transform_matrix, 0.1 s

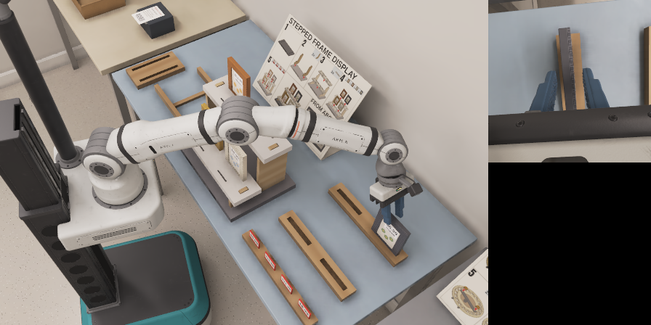R 763 -352 150, 11 -36 -93, -96 -28 0, 32. Base. Camera 205 -872 1252, 16 58 -80, 96 -27 0
matrix: 0.256 -0.961 0.105 0.763 -0.892 -0.276 -0.358 -0.352 0.374 -0.002 -0.928 0.150; gripper: 0.032
base: 0.000 0.000 0.000

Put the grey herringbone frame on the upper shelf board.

matrix: 0.256 -0.960 0.110 0.765 -0.890 -0.279 -0.361 -0.352 0.377 -0.006 -0.926 0.130; gripper: 0.029
